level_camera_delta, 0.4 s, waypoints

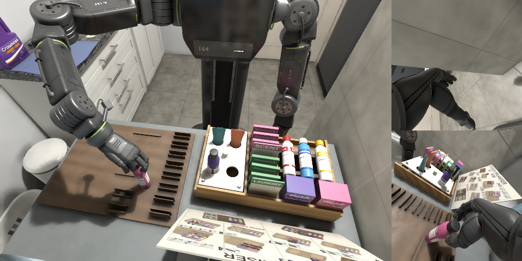R -185 503 295, 0 100 0, 91 0 -42, 39, tips 12 14 104, 20 65 105, 6 66 105, -9 34 55, -18 33 50. L 394 1037 641, -6 87 49, -100 -3 -7, 81, tips 13 10 103, 18 -89 104, 3 -90 105, -11 -90 102, -24 -88 86. Base. Camera 1428, -3 78 63, 100 4 0

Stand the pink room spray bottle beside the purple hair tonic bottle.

R500500500499500500490t501505500i500495500m500495500r500500500l500500500 L500499500500500500500t500500500 B501501500
